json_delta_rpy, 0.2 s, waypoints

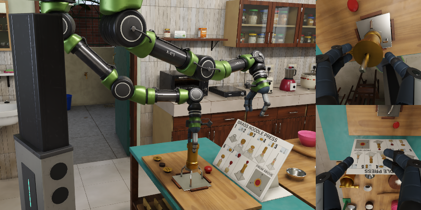R 725 -376 408, -11 4 -99, 28 96 1, 61, tips 0 -40 145, 12 39 146, -12 38 146. L 553 -160 218, 11 12 -99, -65 -74 -16, 68, tips 0 43 145, 12 -42 147, -12 -41 147. Base. Camera -526 -1037 774, 67 70 -25, 73 -69 2

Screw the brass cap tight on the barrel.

{"right": {"position": {"x": 0.1, "y": 0.6, "z": 0.0}, "rotation": {"roll": -0.3, "pitch": -0.3, "yaw": 0.1}, "thumb": {"thumb_x": 0.0, "thumb_y": -0.6, "thumb_z": 0.0}, "index": {"index_x": 0.0, "index_y": 0.4, "index_z": 0.0}, "middle": {"middle_x": 0.0, "middle_y": 0.1, "middle_z": 0.0}}, "left": {"rotation": {"roll": 0.1, "pitch": 0.0, "yaw": 14.5}, "thumb": {"thumb_x": 0.0, "thumb_y": 0.5, "thumb_z": 0.0}, "index": {"index_x": 0.0, "index_y": -0.7, "index_z": 0.0}, "middle": {"middle_x": 0.0, "middle_y": -0.4, "middle_z": 0.0}}, "base": {"forward": -0.1, "left": 0.1, "turn_left": 0.0}}
